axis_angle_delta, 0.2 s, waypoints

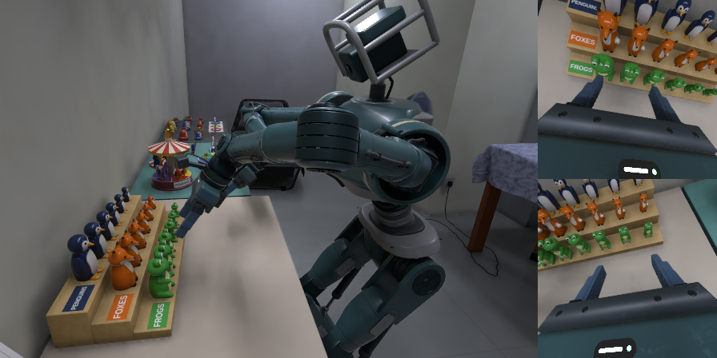R 443 -101 138, 77 1 -64, 0 -100 0, 80. L 527 134 167, 57 0 -82, 0 -100 1, 80. Base. Camera 443 837 558, -15 -91 -38, -99 15 3

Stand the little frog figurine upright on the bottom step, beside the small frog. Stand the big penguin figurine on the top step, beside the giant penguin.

right position: -0.9 0.1 0.0; rotation: -0.95 0.22 0.22 0.4
left position: -8.6 0.5 -2.7; rotation: 0.51 0.86 0.06 0.6
base: 0.0 0.0 0.0
